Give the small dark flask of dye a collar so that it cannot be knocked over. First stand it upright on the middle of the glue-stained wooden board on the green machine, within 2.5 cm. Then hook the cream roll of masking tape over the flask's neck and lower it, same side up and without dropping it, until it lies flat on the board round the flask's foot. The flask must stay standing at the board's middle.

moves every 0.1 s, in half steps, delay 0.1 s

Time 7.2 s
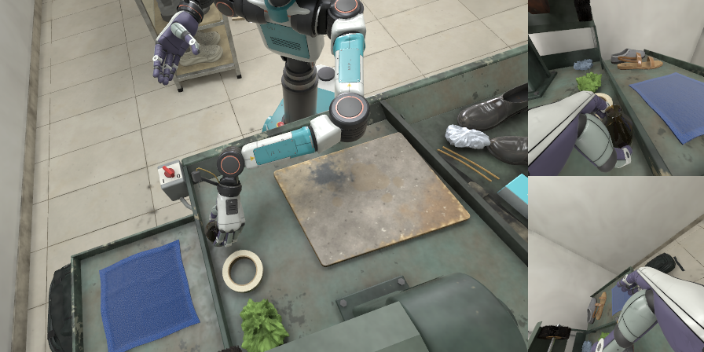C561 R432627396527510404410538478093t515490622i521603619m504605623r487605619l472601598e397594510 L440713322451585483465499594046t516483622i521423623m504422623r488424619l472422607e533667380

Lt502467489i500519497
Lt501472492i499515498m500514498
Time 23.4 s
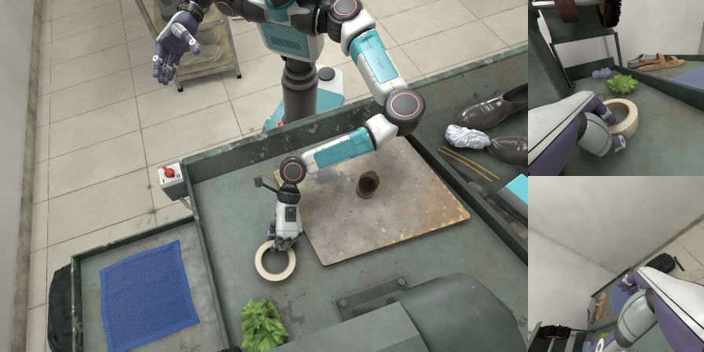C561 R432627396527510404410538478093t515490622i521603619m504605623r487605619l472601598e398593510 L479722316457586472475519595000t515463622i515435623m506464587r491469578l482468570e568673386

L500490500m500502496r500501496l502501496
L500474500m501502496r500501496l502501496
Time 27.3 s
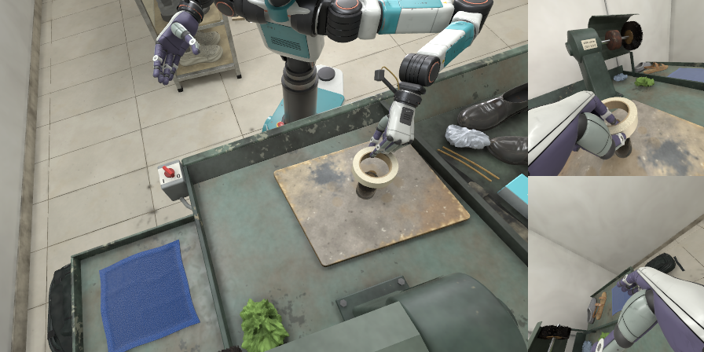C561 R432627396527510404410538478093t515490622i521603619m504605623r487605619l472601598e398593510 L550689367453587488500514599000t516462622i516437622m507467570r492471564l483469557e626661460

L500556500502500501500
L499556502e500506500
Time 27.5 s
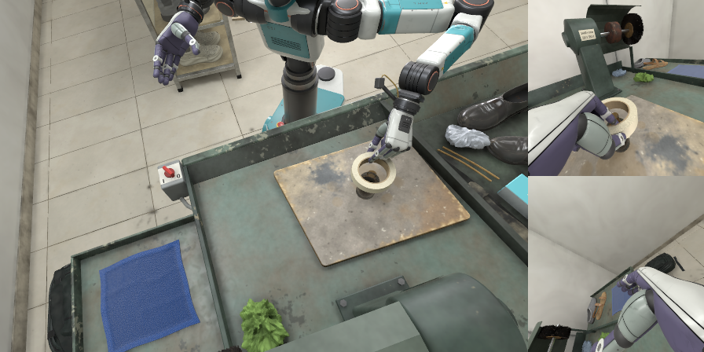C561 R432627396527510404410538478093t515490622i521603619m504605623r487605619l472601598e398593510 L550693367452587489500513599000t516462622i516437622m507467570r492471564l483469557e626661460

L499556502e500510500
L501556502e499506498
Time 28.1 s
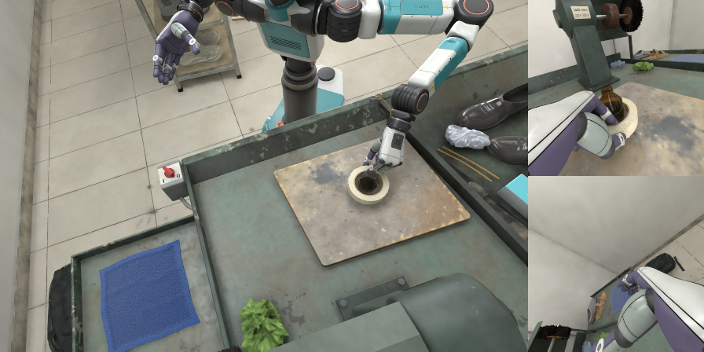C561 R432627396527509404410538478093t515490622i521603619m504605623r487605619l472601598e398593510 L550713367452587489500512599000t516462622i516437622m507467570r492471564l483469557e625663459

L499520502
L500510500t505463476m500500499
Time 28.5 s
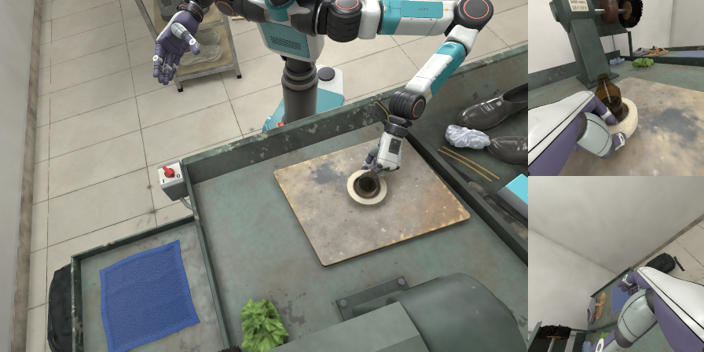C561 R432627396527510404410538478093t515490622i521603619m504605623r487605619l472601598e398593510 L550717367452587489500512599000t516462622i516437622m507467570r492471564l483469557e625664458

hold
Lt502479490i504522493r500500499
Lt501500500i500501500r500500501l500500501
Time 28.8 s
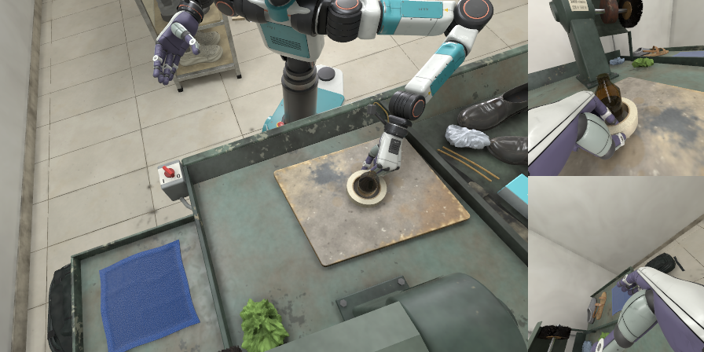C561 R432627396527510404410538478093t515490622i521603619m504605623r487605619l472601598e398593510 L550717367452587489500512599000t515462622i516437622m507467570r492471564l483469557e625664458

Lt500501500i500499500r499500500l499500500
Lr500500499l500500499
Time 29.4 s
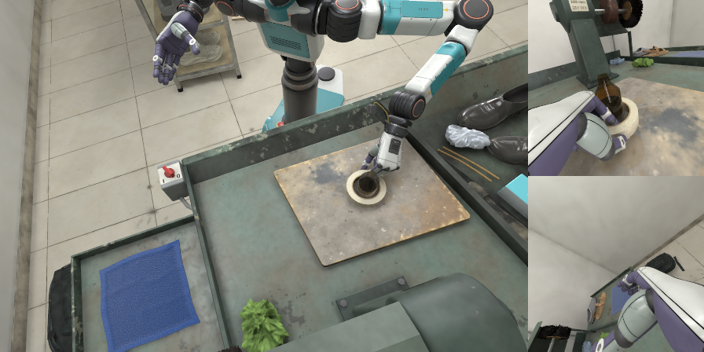C561 R432627396527510404410538478093t515490622i521603619m504605623r487605619l472601598e398593510 L550717367452587489500512599000t515466621i515435623m507467570r492471564l483469556e625664458

Lt500508500m500498511r499499506l500500505
Lt500505500m500500510l500499507
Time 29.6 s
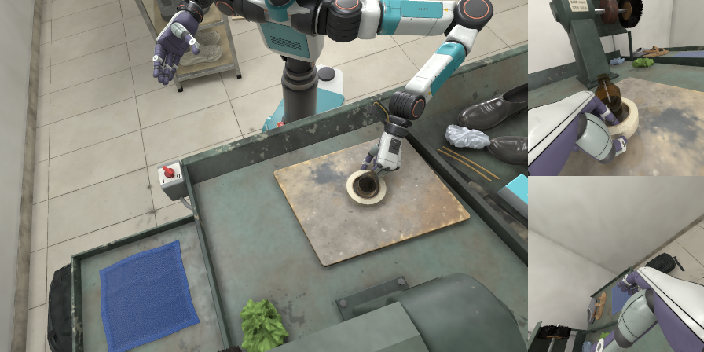C561 R432627396527509404410538478093t515490622i521603619m504605623r487605619l472601598e398593510 L550717367452587489500512599005t515470621i515432623m507467572r492471567l482469559e625664458

Lt500501500i500497500m499498510r500500506l501500507
Li499498500m499497505r500500506
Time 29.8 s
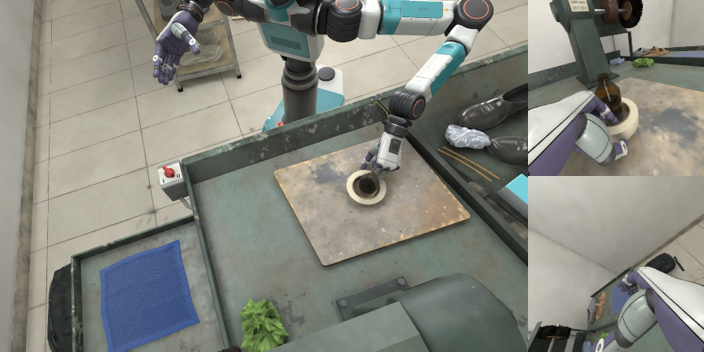C561 R432627396527510404410538478093t515490622i521603619m504605623r487605619l472601598e398593510 L550717367452587489500512599010t515473621i515429623m507467581r492470571l482469563e625664459

L501500498m499497505l500500505
Lm500499503r500499503
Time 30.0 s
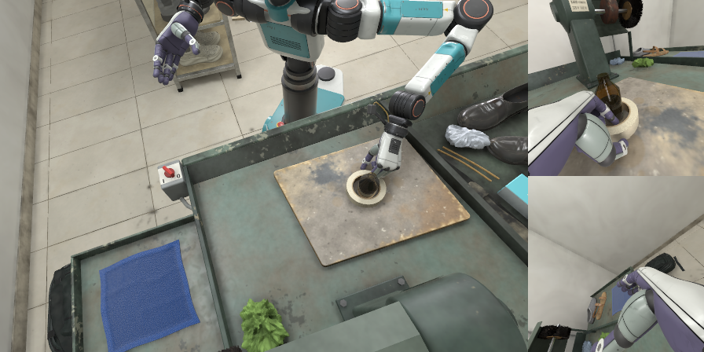C561 R432627396527509404410538478093t515490622i521603619m504605623r487605619l472601598e398593510 L550717367452587489500513599011t515472622i515428623m506465583r492470575l483469566e625664459

L500490500i500501500m500499502l500499502
L500474500i500502500m500500502r500499502l500499502
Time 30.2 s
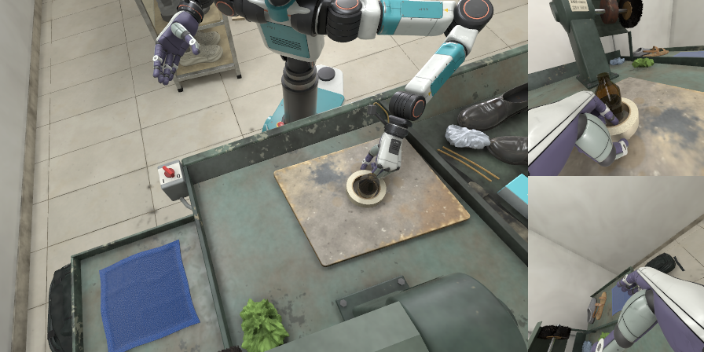C561 R432627396527510404410538478093t515490622i521603619m504605623r487605619l472601598e398593510 L550716367452587489500513599011t515472622i515428623m506464585r492470577l482469568e625663458

L501462504i500503500l500499502
L504456509i500504500m500500501l500499502e501494517
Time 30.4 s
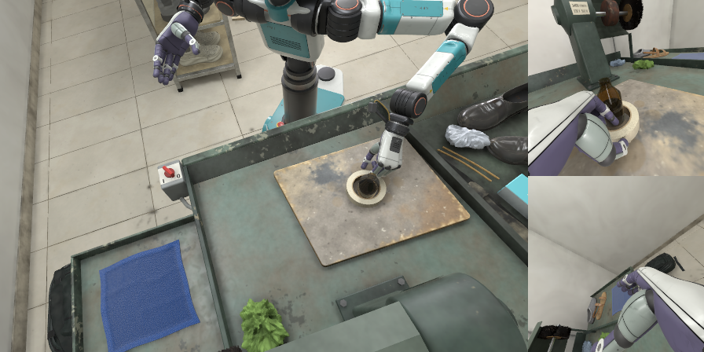C561 R432627396527509404410538478093t515490622i521603619m504605623r487605619l472601598e398593510 L550712367452587489500513599010t515472622i515429623m506464586r492469578l482468569e626662459

L507450521t500508500i500494500e501498532
L515444535t500512500i500490500
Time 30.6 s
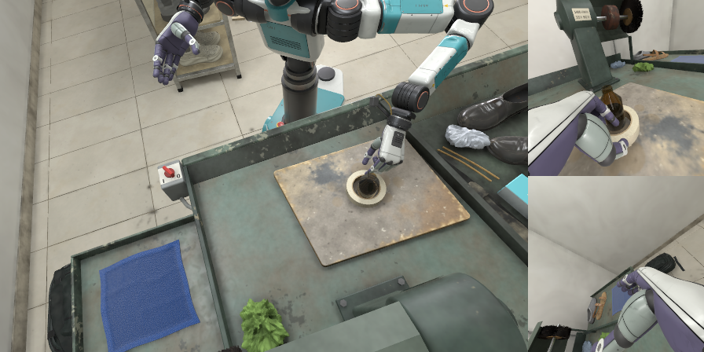C561 R432627396527510404410538478093t515490622i521603619m504605623r487605619l472601598e398593510 L551707369452587489500513599011t515473622i515430623m506464587r492469578l482468570e626662463

L525440545t500512500i500489500
L532434549i500494500e496488574
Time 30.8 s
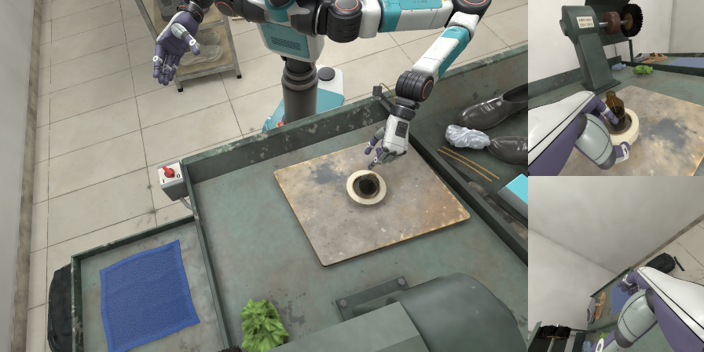C561 R432627396527509404410538478093t515490622i521603619m504605623r487605619l472601598e398593510 L553700374452587489500513599024t515482622i515422623m506464587r492469578l482468570e626660470

L535434545e492494571
L534440541e491498562
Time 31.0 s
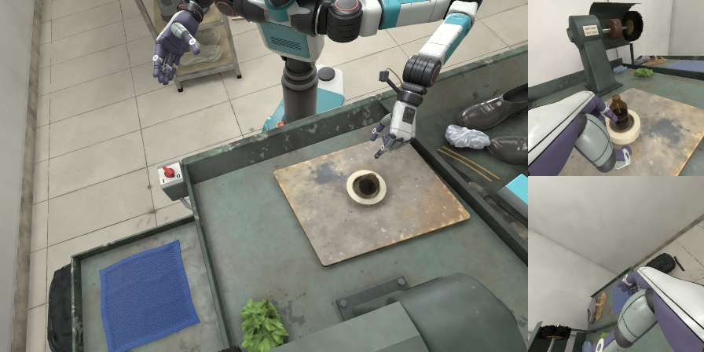C561 R432627396527509404410538478093t515490622i521603619m504605623r487605619l472601598e398593510 L556695378452587489500513599027t515484622i515420623m506464587r492469578l482468570e625660474

L529452531e491502545
L521466523
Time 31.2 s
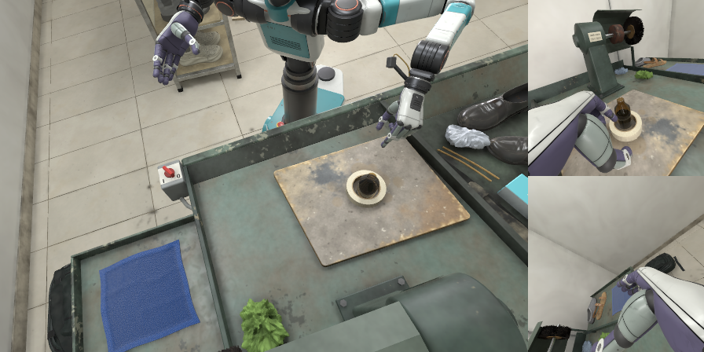C561 R432627396527509404410538478093t515490622i521603619m504605623r487605619l472601598e398593510 L561687383452587489500513599028t515485622i515420623m506464587r492469578l482468570e624660484

L511480512
hold
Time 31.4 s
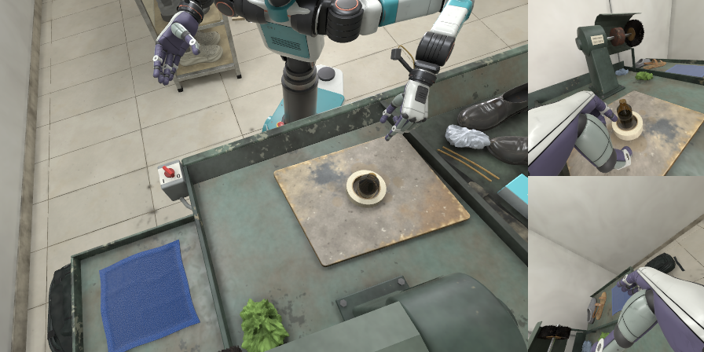C561 R432627396527510404410538478093t515490622i521603619m504605623r487605619l472601598e398593510 L562685384452587489500513599028t515485622i515420623m506464587r492469578l482468570e623660486

hold
L500500500
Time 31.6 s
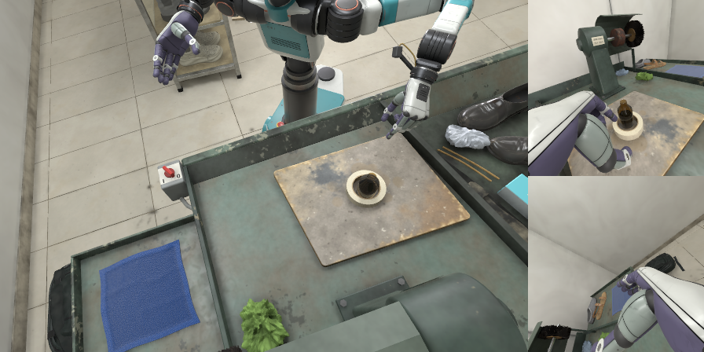C561 R432627396527509404410538478093t515490622i521603619m504605623r487605619l472601598e398593510 L562685384452587489500513599028t515485622i515420623m506464587r492469578l482468570e623660486

hold
hold
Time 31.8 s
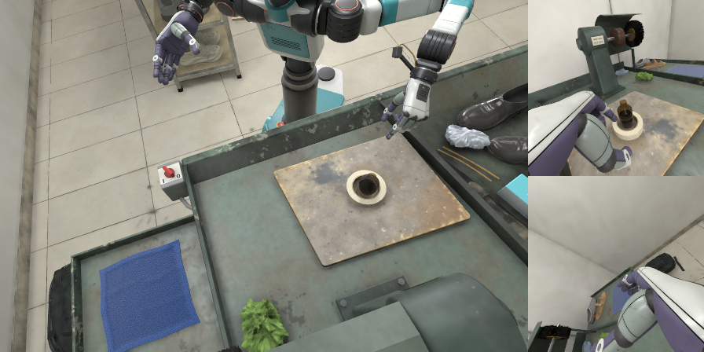C561 R432627396527509404410538478093t515490622i521603619m504605623r487605619l472601598e398593510 L562685384452587489500513599028t515485622i515420623m506464587r492469578l482468570e623660486

hold
hold
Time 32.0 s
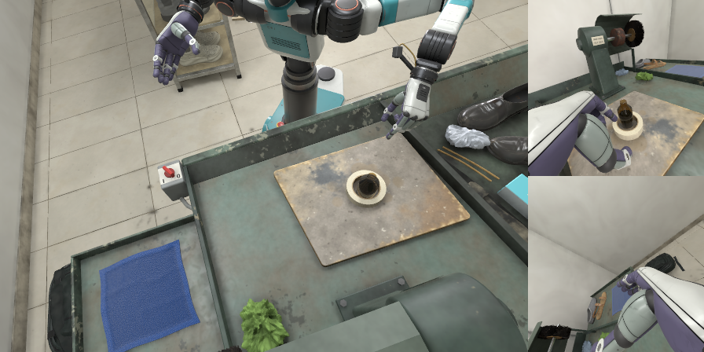C561 R432627396527509404410538478093t515490622i521603619m504605623r487605619l472601598e398593510 L562685384452587489500512599028t515485622i515420623m506464587r492469578l482468570e623660486

hold
hold
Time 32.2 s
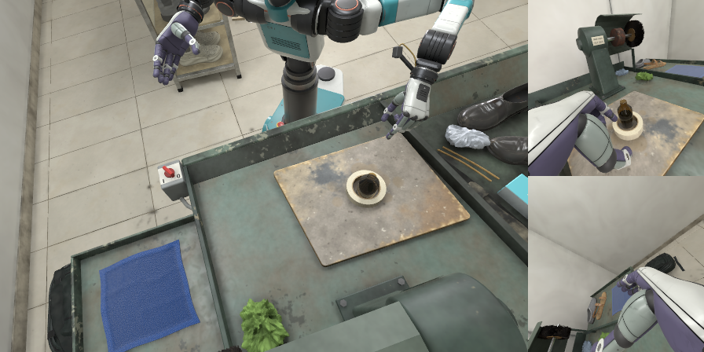C561 R432627396527509404410538478093t515490622i521603619m504605623r487605619l472601598e398593510 L562685384452587489500512599028t515485622i515420623m506464587r492469578l482468570e623660486

hold
hold
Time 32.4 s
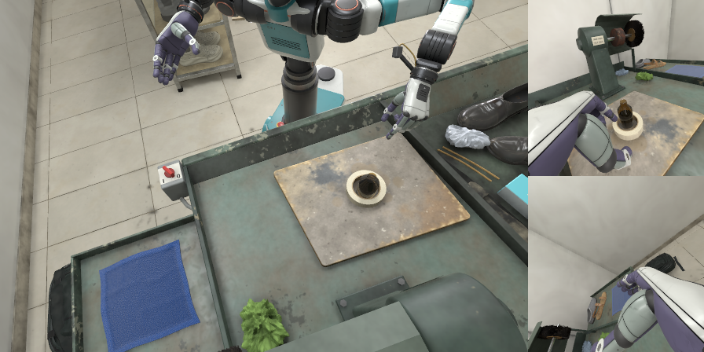C561 R432627396527509404410538478093t515490622i521603619m504605623r487605619l472601598e398593510 L562685384452587489500512599028t515485622i515420623m506464587r492469578l482468570e623660486

done
